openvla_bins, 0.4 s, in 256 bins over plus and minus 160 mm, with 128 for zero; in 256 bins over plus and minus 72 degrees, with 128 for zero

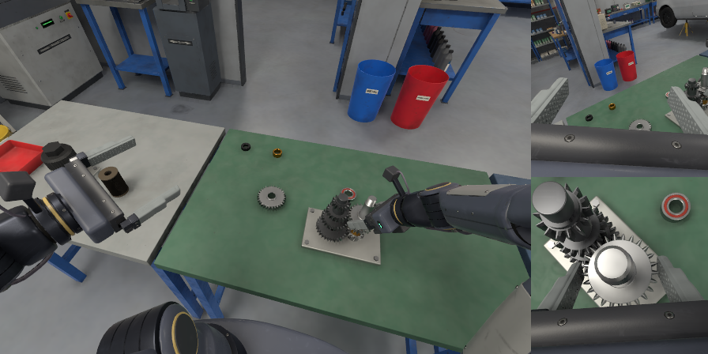R 259 102 678, -32 22 92, 81 -44 38, 80. L -189 -15 422, 66 -51 55, 70 69 -20, 110. Base. Camera 700, 0 -66 -75

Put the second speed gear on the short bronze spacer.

128 129 129 128 128 128 210 128 128 128 128 128 128 255 128 128 128
